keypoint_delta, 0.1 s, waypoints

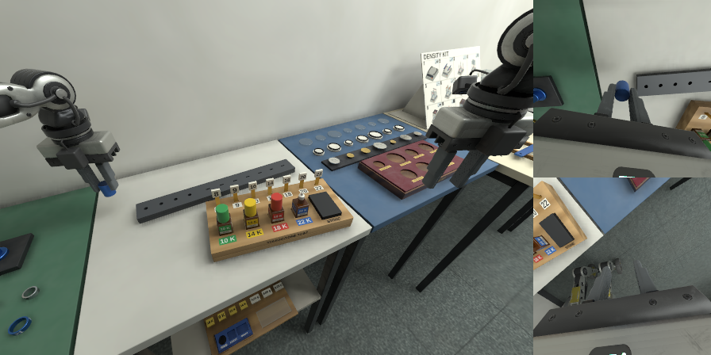R 308 236 287, 0 100 0, 100 0 4, 40. L -368 321 370, 0 100 1, 99 0 16, 24. Base. Camera 1238, 0 63 78, 100 0 0

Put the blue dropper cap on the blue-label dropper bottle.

R499499500 L552480498495499504508500492 B501500500
